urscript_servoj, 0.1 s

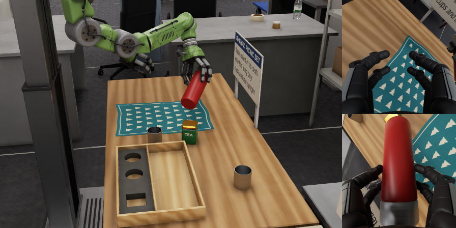R joints -30 4 47 50 93 139 15, 525 -95 172, 14 -54 -83, -65 58 -49, 57, tips 19 -36 146, 18 36 146, -18 35 146, -18 -35 146. L joints -68 -43 22 125 96 115 -26, 320 85 175, 70 16 -69, 53 -77 35, 36, tips 18 26 147, 18 -26 147, -18 -26 147, -18 26 147. Torso joints 815. Base. Camera 269 -1614 806, 8 89 -45, 99 -10 -2
servoj([-0.5259, 0.0725, 0.8215, 0.8761, 1.6173, 2.4189, 0.2614]) # right
rq_move(140) # right
set_thumb([0.019, -0.036, 0.146]) # right
set_index([0.018, 0.036, 0.146]) # right
set_middle([-0.018, 0.035, 0.146]) # right
set_ring([-0.018, -0.035, 0.146]) # right
servoj([-1.1893, -0.7438, 0.3916, 2.1770, 1.6785, 2.0077, -0.4464]) # left
rq_move(181) # left
set_thumb([0.018, 0.026, 0.147]) # left
set_index([0.018, -0.026, 0.147]) # left
set_middle([-0.018, -0.026, 0.147]) # left
set_ring([-0.018, 0.026, 0.147]) # left
set_torso([0.815])
set_base([0.000, 0.000, 0.0000])

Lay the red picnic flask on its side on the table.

servoj([-0.5790, 0.0661, 0.8261, 0.8235, 1.6101, 2.4548, 0.1602]) # right
rq_move(170) # right
set_thumb([0.018, -0.008, 0.137]) # right
set_index([0.018, -0.005, 0.131]) # right
set_middle([-0.018, -0.007, 0.130]) # right
set_ring([-0.018, 0.004, 0.132]) # right
servoj([-1.1186, -0.7674, 0.3834, 2.2435, 1.7299, 2.1035, -0.4468]) # left
set_torso([0.819])
set_base([0.000, 0.000, 0.0002])
